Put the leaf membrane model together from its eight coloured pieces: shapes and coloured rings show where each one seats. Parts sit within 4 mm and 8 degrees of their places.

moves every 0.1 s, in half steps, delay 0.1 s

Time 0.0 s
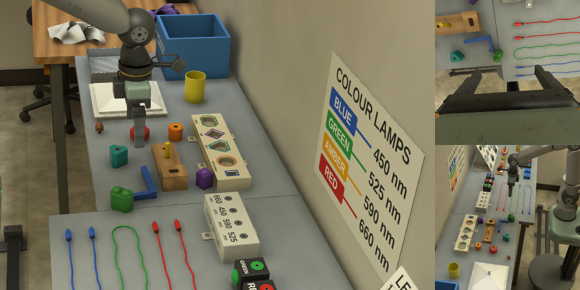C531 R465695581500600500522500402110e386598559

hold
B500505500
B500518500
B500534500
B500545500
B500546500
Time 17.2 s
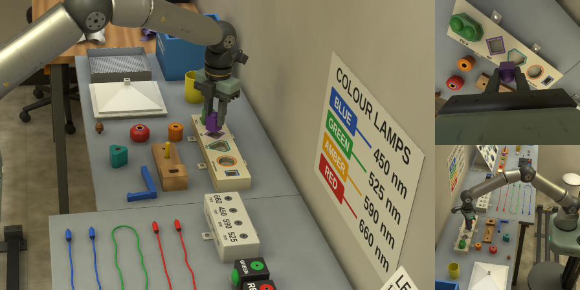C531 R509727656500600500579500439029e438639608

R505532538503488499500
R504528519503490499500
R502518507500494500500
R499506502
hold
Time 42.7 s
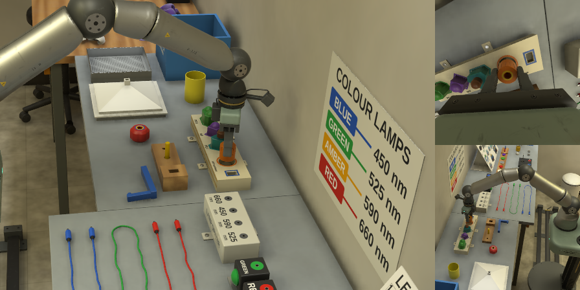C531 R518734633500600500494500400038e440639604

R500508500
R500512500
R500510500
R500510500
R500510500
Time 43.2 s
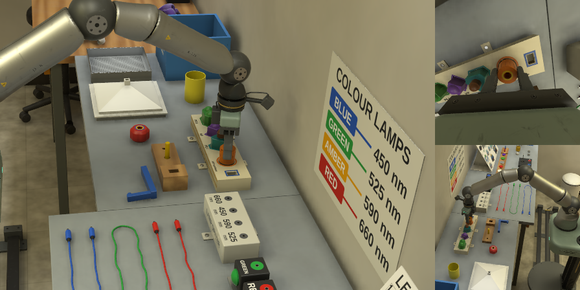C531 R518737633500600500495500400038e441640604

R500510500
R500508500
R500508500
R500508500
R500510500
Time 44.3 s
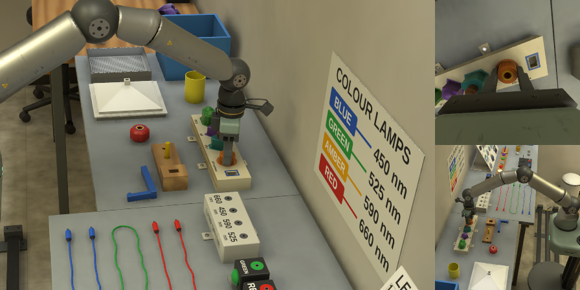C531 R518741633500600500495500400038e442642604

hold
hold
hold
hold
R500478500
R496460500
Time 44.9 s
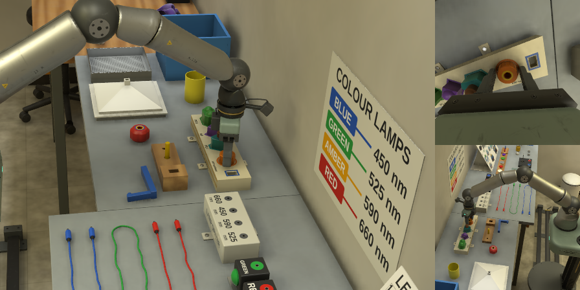C531 R518741633500600500495500400049e442642604

R477456504
R453466510
R430472514
R413478516
R406482517
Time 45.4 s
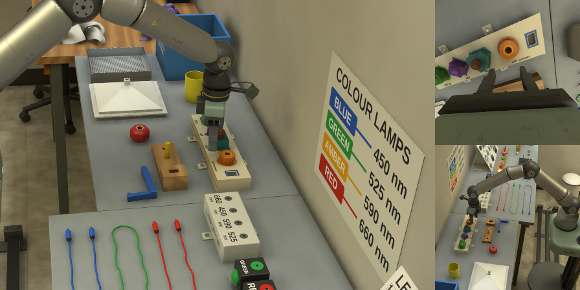C531 R506731635501600500495500400049e434631604

R407486518499498502500
R416494517
R427500513
R448506508
R468510505
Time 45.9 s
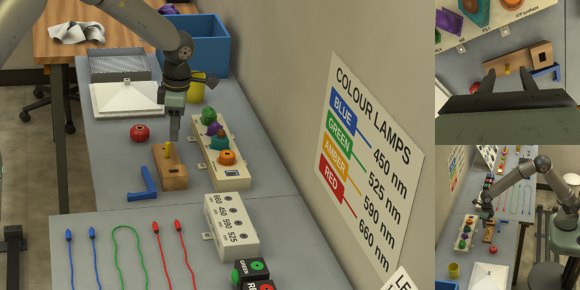C531 R483729639500600500496500400049e419618604

R486510503
hold
hold
R500500500
R500502500500500500481
R500516500
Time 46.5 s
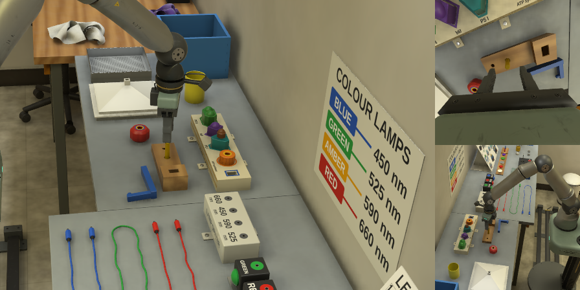C531 R480730640500600500496500400049e418617604

R498532499
R498538499
R500538500
R500532500
R500522500
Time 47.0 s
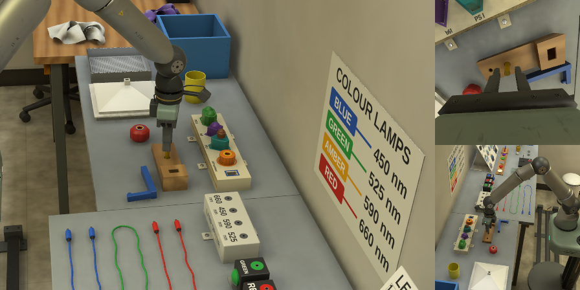C531 R480739640500600500496500400030e421620606

R500510500
hold
hold
R500500500500500500477
hold
hold
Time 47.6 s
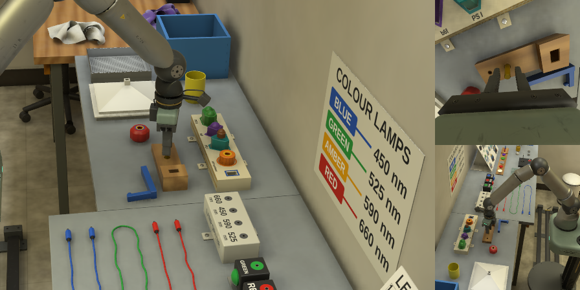C531 R480741640500600500496500400018e422621607

hold
hold
hold
R500472500
R504446500
R523444496
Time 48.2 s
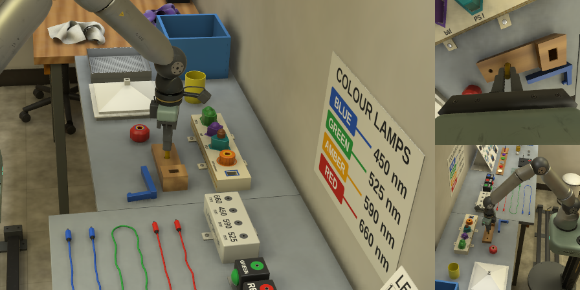C531 R480737640500600500496500400011e421620606

R546458492
R570468486
R586470484
R594476483
R594480485
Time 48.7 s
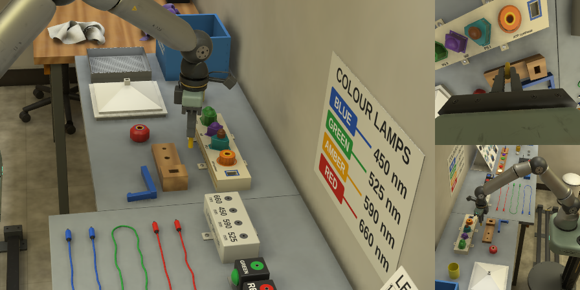C531 R497726636499600500496500400011e425622604

R585486485
R574494486
R553502490
R534510494
R516508498
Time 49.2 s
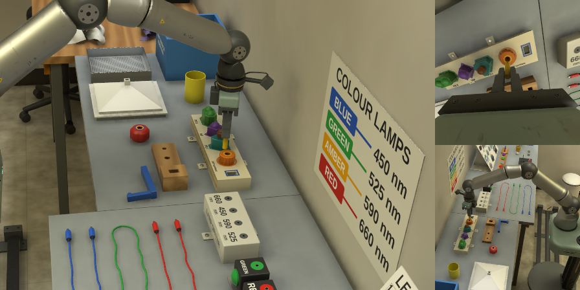C531 R517724633499600500496500400011e437634603

hold
hold
hold
R500506500
R500510500
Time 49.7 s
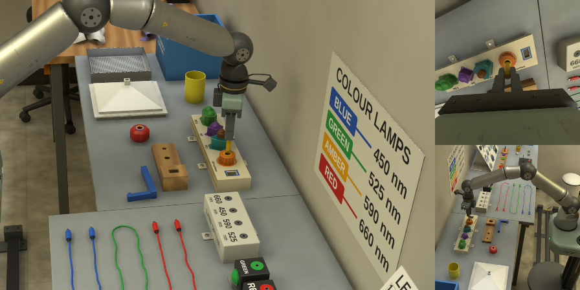C531 R518725633500600500496500400011e438636603

R500512500
R500510500503500499500
R500510500
R500510500
R497512501
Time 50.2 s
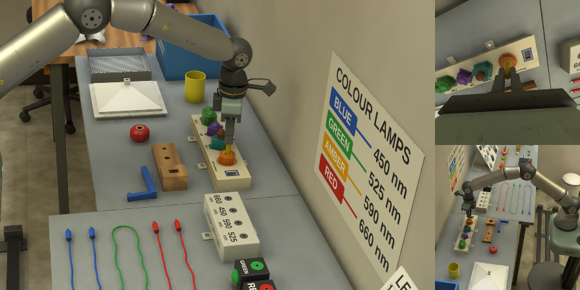C531 R518728633500600501496501400011e439636603

R500514500
R500516500
R500510500
R500510500
R500512500
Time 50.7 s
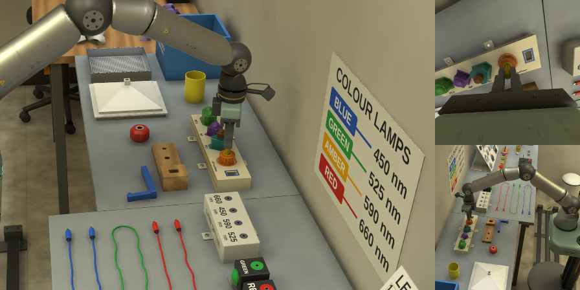C531 R518731633500600501496501400011e439637603

R500510500
hold
hold
R500500500500500500511
hold
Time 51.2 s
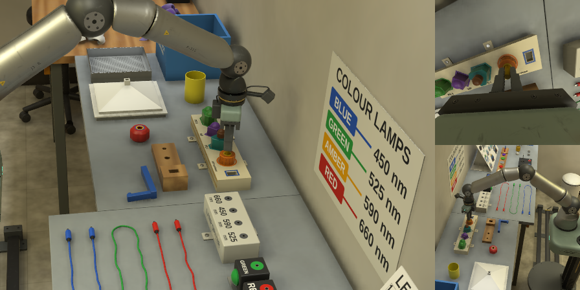C531 R518732633500600501496501400016e440638603

hold
hold
hold
hold
hold
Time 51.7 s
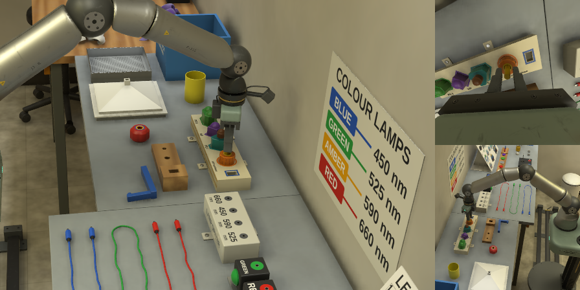C531 R518732633500600501496501400022e440638603

R500474500500500500540
R497450503500498500540
R478454513500498500540
R458476527500498500513e471466502
R437494540e465464508
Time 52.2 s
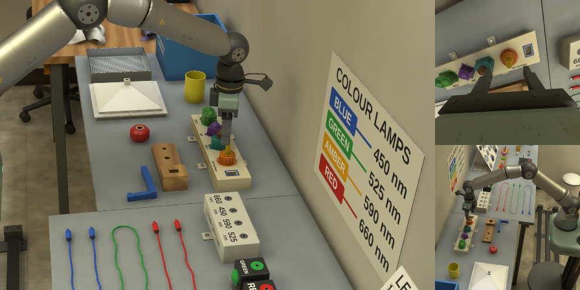C531 R515725635500600501497501400068e437634603

R425504546e460464515
R419508550497498501500e461466519
R419512550e462470520
R420514551500498500500e462474520
R420512551
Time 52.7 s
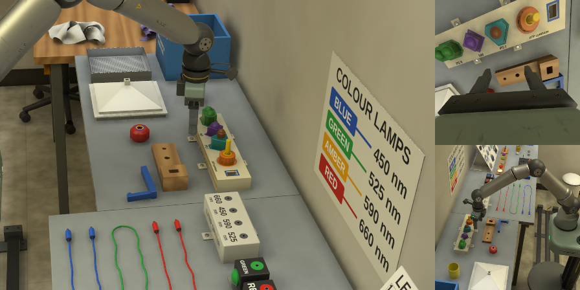C531 R494726648500600500498500400068e426625607

R420512551500498500500
R420514551
R421516549499498502500
R422518547
R432522543502498501500
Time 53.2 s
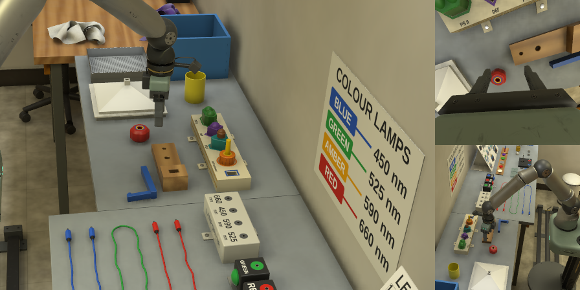C531 R472730661500600500500500400068e416619613

R443526536
R463528524500498500500
R480526514
R492516505500498500500
hold
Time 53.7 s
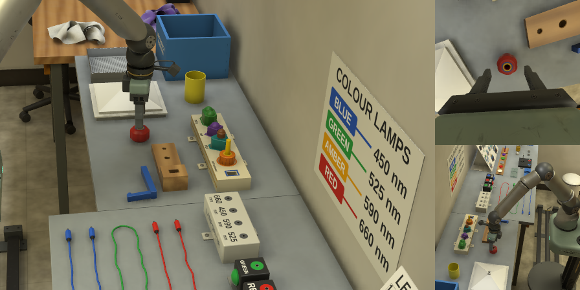C531 R461737668500600500502500400068e413620618

hold
hold
R500516500
R500534500
R500544500
R500540500
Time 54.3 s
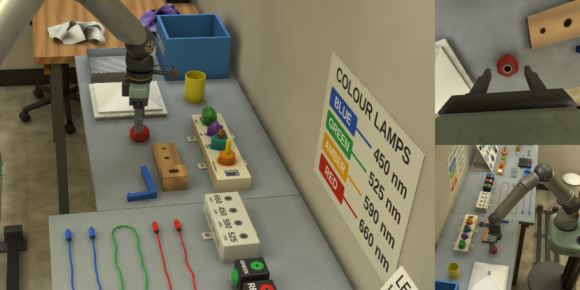C531 R461741669500600500502500400068e414621620

R501534498
R500524500
R500512500
R500502500
hold
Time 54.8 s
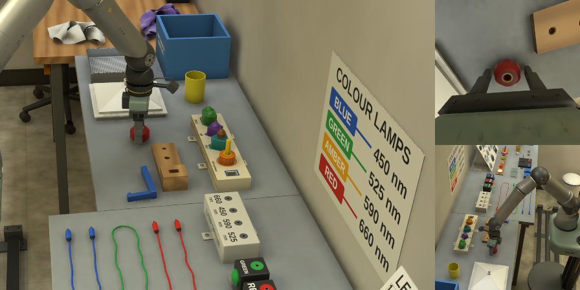C531 R460749669500600500502500400068e417625622

hold
R500500500500500500473
hold
hold
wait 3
R500478500
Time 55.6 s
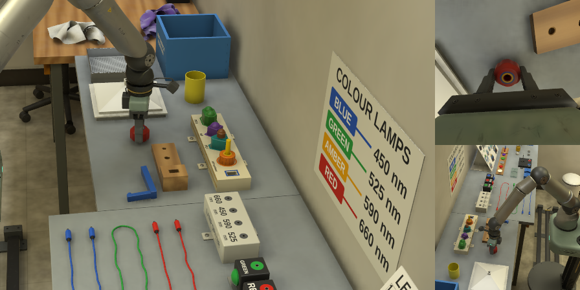C531 R461749668500600500502500400049e417625622

R503456499
R508442495500504500500
R520438488499508502500
R542438473499510502500
R564446460500510500500
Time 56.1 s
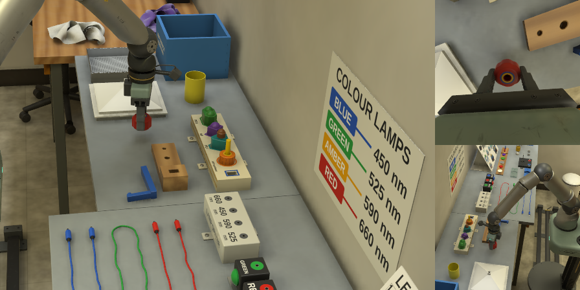C531 R463737667500600500499500400049e414620618

R578460453500510500500
R581470450500512500500
R585476447500512500500
R585480447500512500500
R585482447500512500500
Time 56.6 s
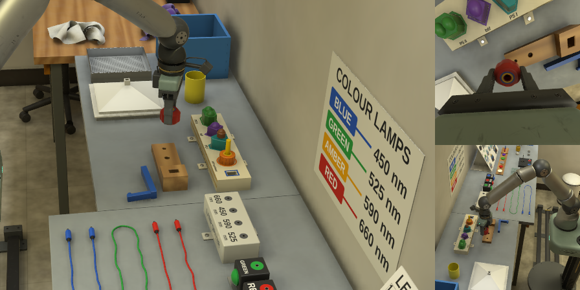C531 R483726655500600500489500401049e419621611

R585480447499510497500
R585480447499510497500
R582484448500512500500
R576488452500512500500
R565494459500510500500
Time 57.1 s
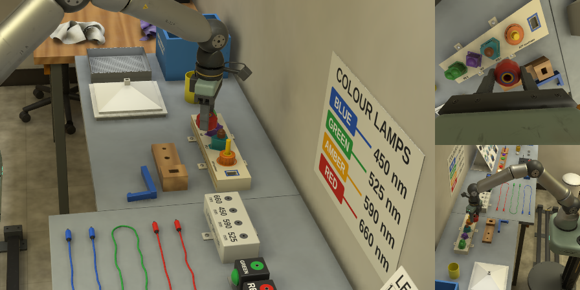C531 R506721640500600500478500402049e430628606

R548502471501510498500
R531510482501508498500
R514508491
hold
hold
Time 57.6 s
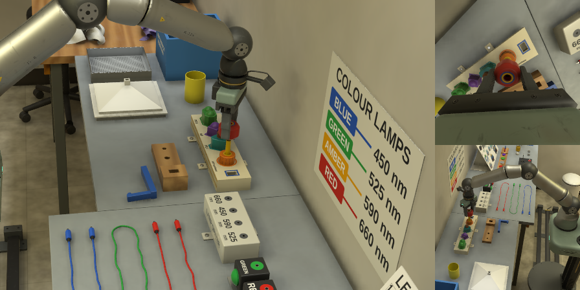C531 R518722633500600500471500404049e437634604

hold
R500502500
R500506500
R500510500498502499500
R500512500
R499510502500500500500
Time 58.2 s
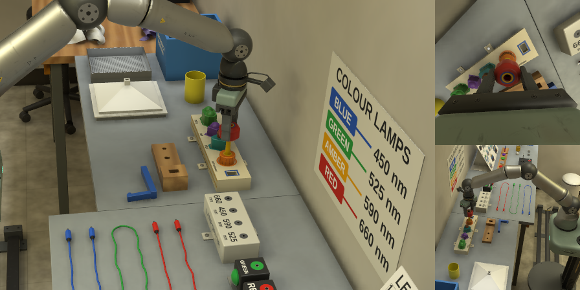C531 R518723633501600500470500405049e437635604

R500510500
R500510500
R500510500
R500510500
R500510500
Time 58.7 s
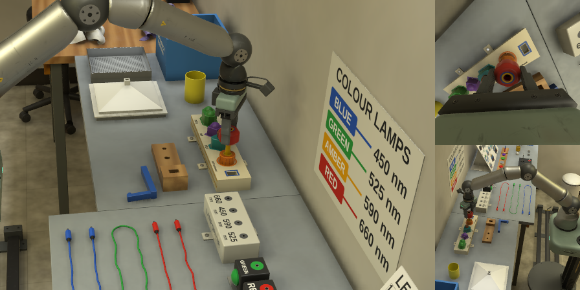C531 R518726633501600500470500405049e437636605

R500510500
R500508500
hold
hold
R498502499500500500510
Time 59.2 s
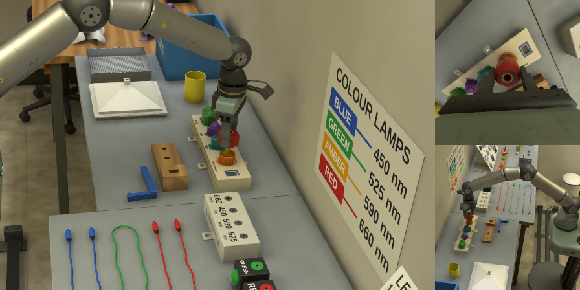C531 R518728633501600500470500405049e438636605

R498500499
hold
hold
hold
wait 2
R500488500
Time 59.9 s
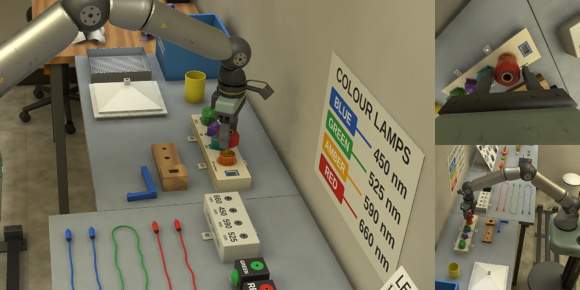C531 R518728633501600500470500405059e438636605

R500476500
R500466500
R499462497499498502500
R484458485496492509500
R467458468495484518500
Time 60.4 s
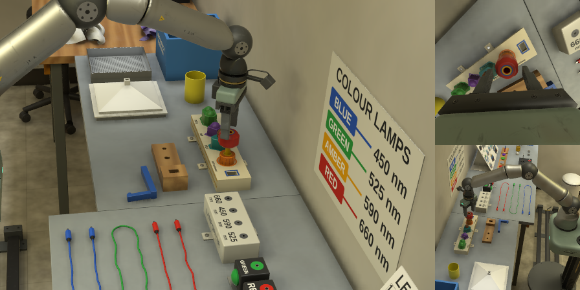C531 R517720632500600499471499404059e436634604

R448470446496478522500
R432484431496476526500
R425502428496476526500
R423520432496476526500
R422536440497478529500
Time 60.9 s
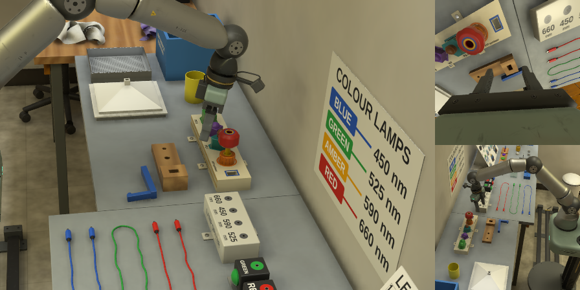C531 R501715616479597493493492401059e432627597

R422550451499478530500
R427562461500478528500
R431564467500478528500
R438562472502478529500
R447556477504480527500
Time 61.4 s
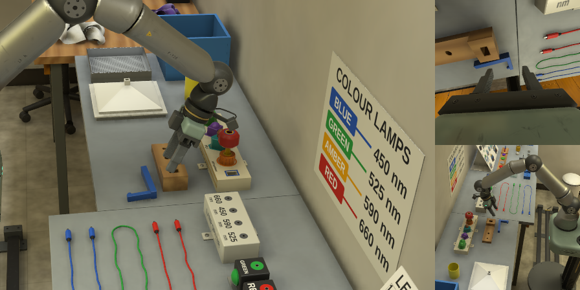C531 R480730604456589486517493402059e433627593

R460542487503482525500
R473528492503486520500
R486516497502492511500
R496504499500498504500
hold
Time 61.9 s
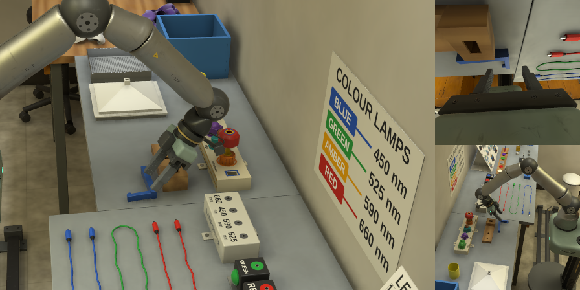C531 R472739601443580482530500405059e439634592

hold
R489514496500500500471
R477530493
R473538492
R473538492
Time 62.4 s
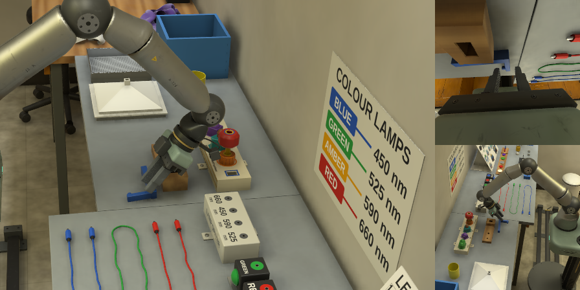C531 R469743600442580482530500405030e440634592

R479530492
R485520494
R493510497
hold
R500500500
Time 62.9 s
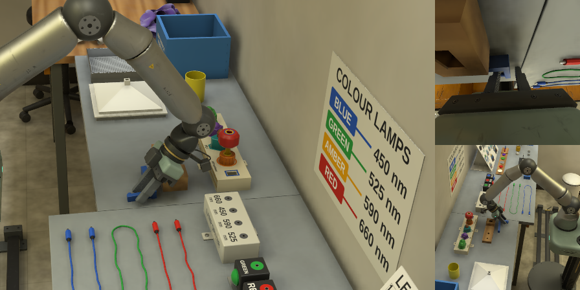C531 R465749599443580482530500404030e440635592

hold
R500500500501500498477
hold
hold
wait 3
R500480500
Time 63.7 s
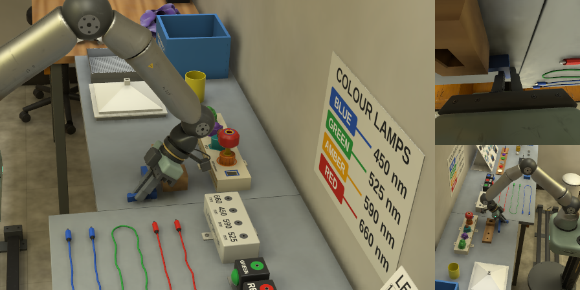C531 R465749599443580482530500404011e440635592

R500460500
R502460501496502488500
R504474500490502477500
R502474501486500469500
R500472504488500465500
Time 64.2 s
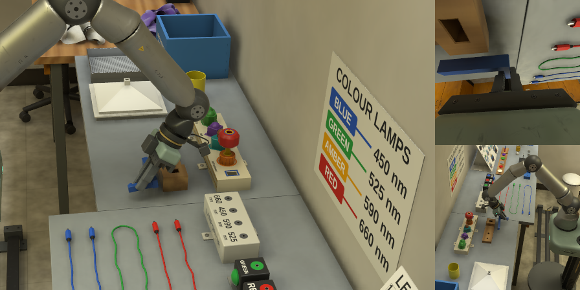C531 R465741599453586479528492404011e434628593

R495474507488502465500
R492478510486502465500
R489482513486502465500
R485484518488502465500
R485490518488502463500
